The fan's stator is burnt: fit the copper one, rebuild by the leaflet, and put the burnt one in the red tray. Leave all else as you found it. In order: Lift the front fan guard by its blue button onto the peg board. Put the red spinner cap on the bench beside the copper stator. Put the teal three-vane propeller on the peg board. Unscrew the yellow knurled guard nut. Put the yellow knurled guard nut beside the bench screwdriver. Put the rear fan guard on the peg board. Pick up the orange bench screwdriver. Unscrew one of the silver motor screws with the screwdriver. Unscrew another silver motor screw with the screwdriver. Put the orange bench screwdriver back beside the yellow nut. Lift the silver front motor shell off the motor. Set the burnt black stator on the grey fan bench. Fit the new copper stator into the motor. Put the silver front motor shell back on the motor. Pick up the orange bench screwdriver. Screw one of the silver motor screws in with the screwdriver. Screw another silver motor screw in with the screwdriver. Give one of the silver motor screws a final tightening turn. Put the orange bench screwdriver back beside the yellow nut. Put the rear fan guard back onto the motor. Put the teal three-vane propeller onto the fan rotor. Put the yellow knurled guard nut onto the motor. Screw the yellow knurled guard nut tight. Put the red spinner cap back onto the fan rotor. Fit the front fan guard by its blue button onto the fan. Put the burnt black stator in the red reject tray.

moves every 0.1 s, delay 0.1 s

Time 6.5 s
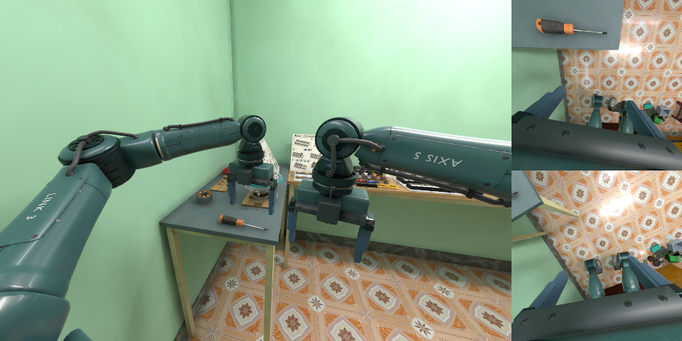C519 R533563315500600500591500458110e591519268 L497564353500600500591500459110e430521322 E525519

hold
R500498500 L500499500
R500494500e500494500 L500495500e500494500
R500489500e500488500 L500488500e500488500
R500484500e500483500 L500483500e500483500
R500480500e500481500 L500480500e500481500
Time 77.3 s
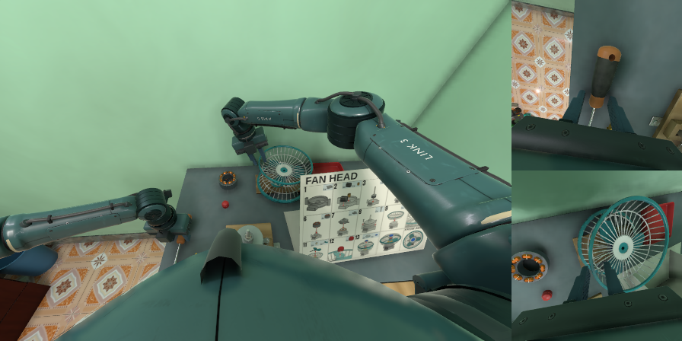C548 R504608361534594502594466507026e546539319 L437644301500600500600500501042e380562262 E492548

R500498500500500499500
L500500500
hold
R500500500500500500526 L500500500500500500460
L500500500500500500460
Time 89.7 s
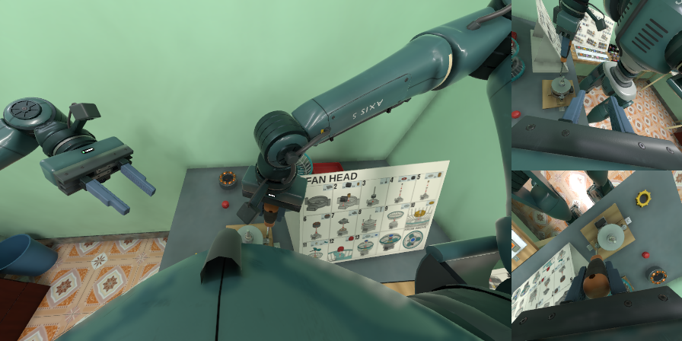C548 R509590295501600500405501532033e577507312 L448565289576548456463476410042e371550249 E492548

R500505500
R500504500
R500504500
R500505500
R500505500
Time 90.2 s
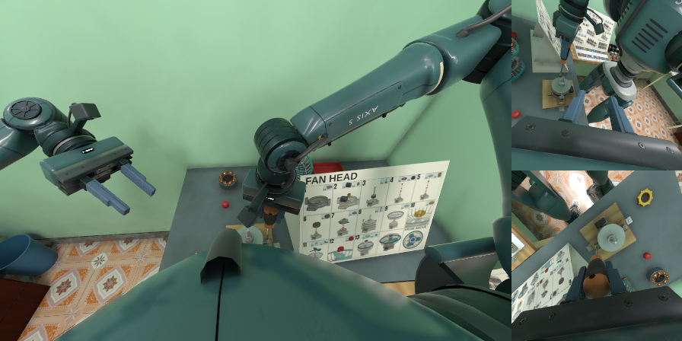C548 R509592295500600500405501532033e576509312 L448565289576548456463476410042e371550249 E492548

R500500500
hold
hold
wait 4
R500502500
R500504500500496500500
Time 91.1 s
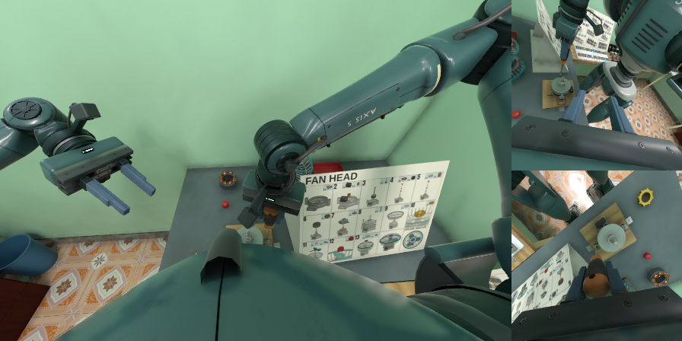C548 R509593295500600500405500532033e576509312 L448565289576548456463476410042e371550249 E492548

R501504500500475500500
R501504500500453500500
R500504500500444500500
R500503500500441500500e500504501
R500503500500440500500
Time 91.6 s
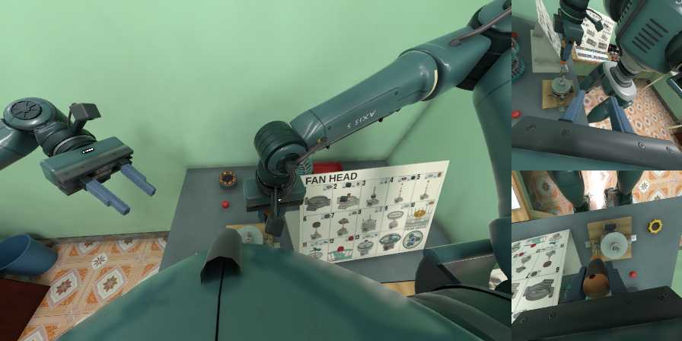C548 R509593295501600500407501464033e577511313 L448565289576548456463476410042e371550249 E492548

R500503500500441500500
R500503500500441500500
R500503500500440500500e502507502
R500504500500440500500
R500504500500440500500e501504501
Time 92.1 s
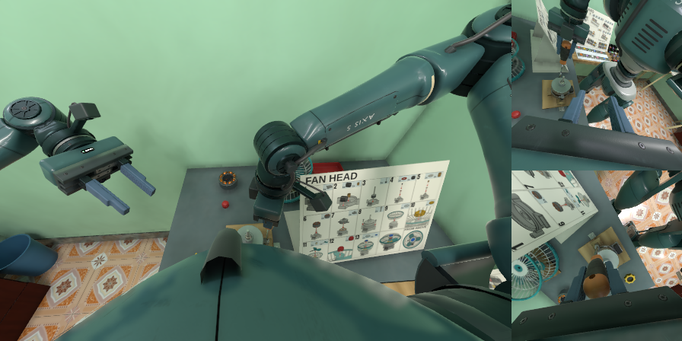C548 R509593295501600501481501402033e577513314 L448565289576548456463476410042e371550249 E492548

R500503500500440500500e502505501
R500503500500441500500
R500503500500442500500e502506501
R499503500500441500500
R499503500500441500500e501504501
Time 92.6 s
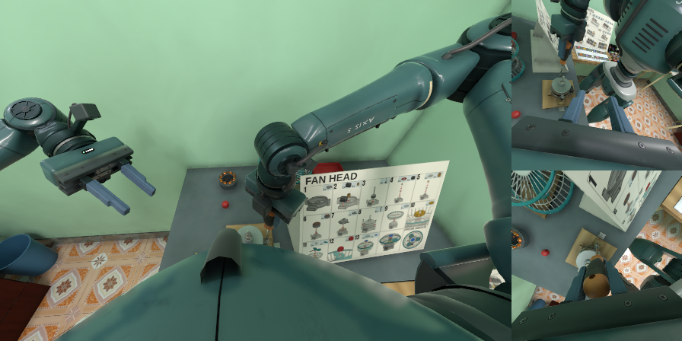C548 R509593295500600501587501450033e578516314 L448565289576548456463476410042e371550249 E492548

R500503500499440500500
R500502500499441500500
R500502500500440500500e500504500
R500502500500440500500
R500502500500441500500
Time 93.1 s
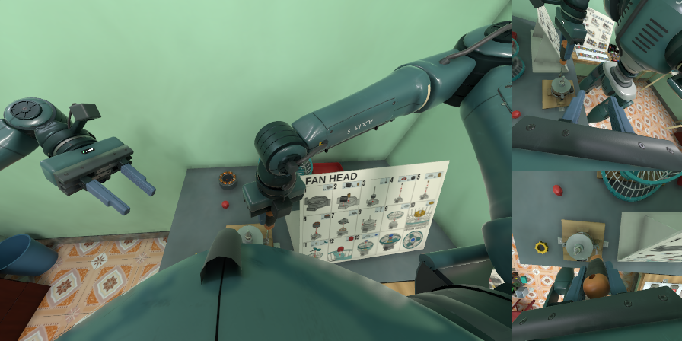C548 R509593295500600500582500557033e579518314 L448565289576548456463475410042e371550249 E492548

R500502500500442500500e501504501
R500502500500444500500
R499502500500465500500
R499502500500488500500
hold
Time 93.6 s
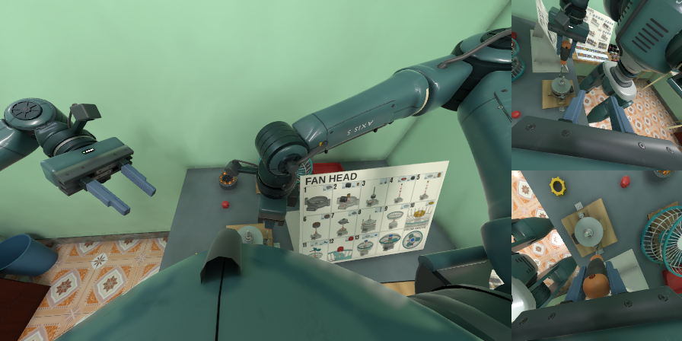C548 R509593295500600500511500599033e580519315 L448566289576548456463476410042e371550249 E492548

hold
R500498500
R500495500
R500494500
R500497500500504500500
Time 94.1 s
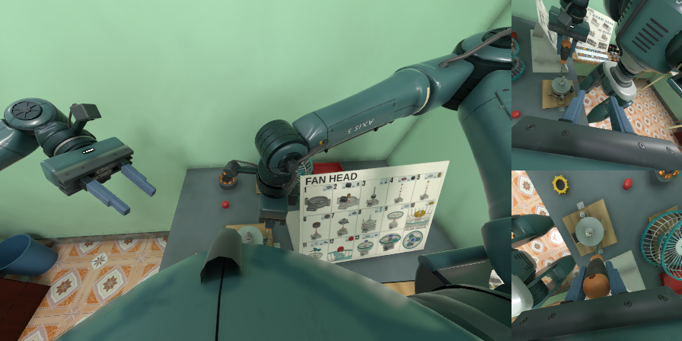C548 R509592295500600500510500600033e580519314 L448566289576548456463475410042e371550248 E492548

R500500500500525500500e499496499
R500500500500547500500
R500499500500557500500
R499500500500558501500e499494499
R500500500500558501500
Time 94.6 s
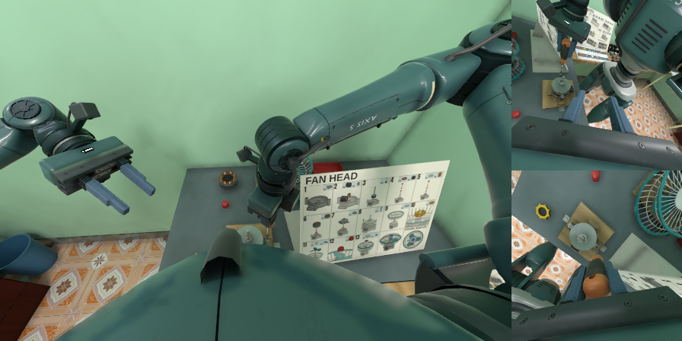C548 R509591295500600500564500577032e580517314 L448565289576548456463475410042e371550249 E492548

R500500500499559500500
R500500500499559500500e498494499
R500500500500559500500
R500500500500559501500
R500500500500559501500e500495499
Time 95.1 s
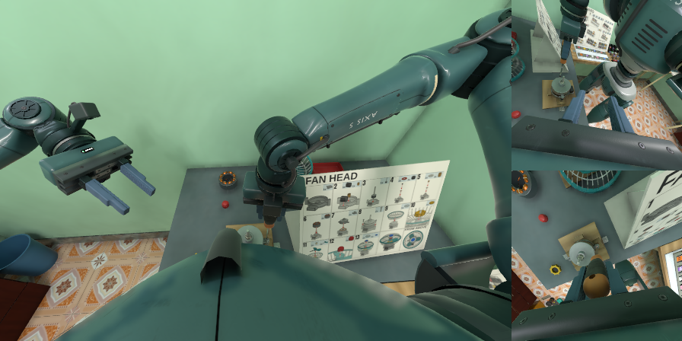C548 R509591295500600500597500477032e578514313 L448565289576548456463476410042e371550249 E492548

R500500500500559500500
R500500500500560500500e496492498
R500500500500559500500
R500499500500558500500
R500500500500558501500e497493498
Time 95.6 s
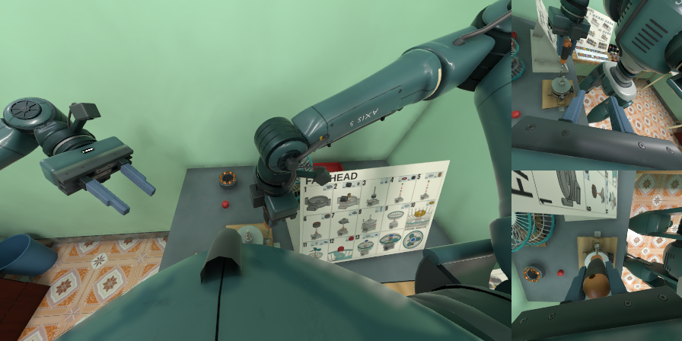C548 R509591295500600500520500402032e578511313 L448565289576548456463475410042e371550249 E492548

R500500500500559501500
R500500500500558500500
R500500500500559500500e496492498
R500500500500559500500
R500499499500558500500e497491497
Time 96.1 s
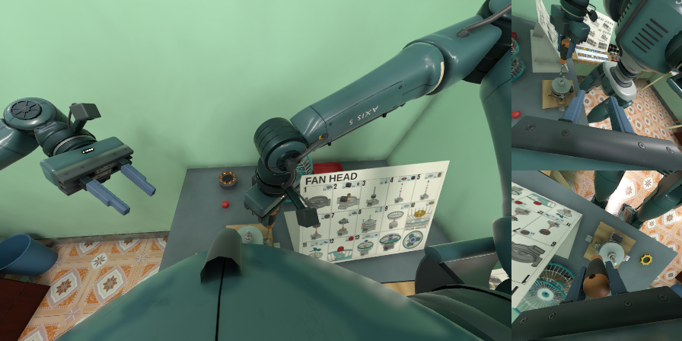C548 R509592295500600500415500448032e576507312 L448565289576548456463476410042e371550249 E492548

R500500499500559500500
R500500500500556500500e497491497
R500503500500534500500
R500505500500507500500
R501504500500477500500
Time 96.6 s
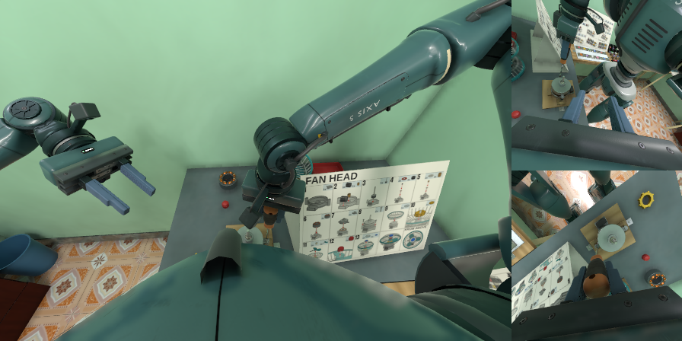C548 R509592295501600500405500530032e574503311 L448565289576548456463476410042e371550249 E492548

R500502500500453500500
R500501500500443500500e502506502
R500501500500441500500
R500501500500441500500
R500501500500441500500
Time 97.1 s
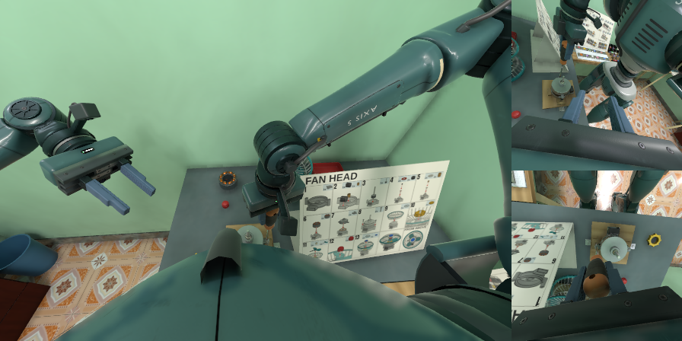C548 R509593295501600500412501452033e575507312 L448565289576548456463476410042e371550249 E492548

R500501500500441500500e503506502
R500501500500440500500
R500501500500440500500
R500501500500442500500
R499501500500442500500e502505501
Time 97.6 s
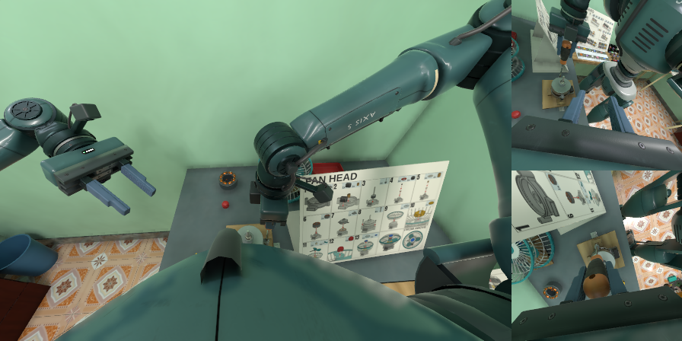C548 R509593295500600501505501400033e577511313 L448566289576548456463476410042e371550249 E492548

R499501500500441500500
R499501500500441500500
R500501500499441500500e503505501
R500501500499441500500
R500501500500441500500
